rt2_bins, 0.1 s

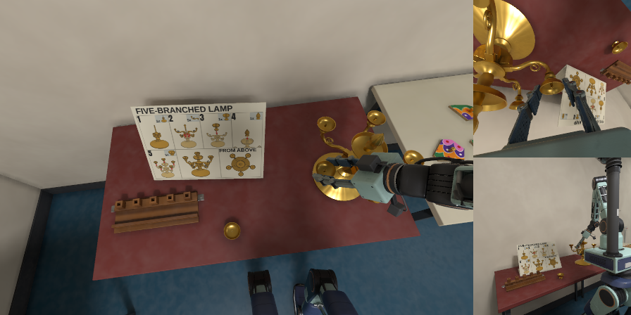R 444 -53 221, 44 39 -81, -71 71 -4, 53. Base. Camera 214 183 814, 43 3 -90, -2 -100 -4

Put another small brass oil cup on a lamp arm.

0 128 128 126 128 128 128 173 128 128 128
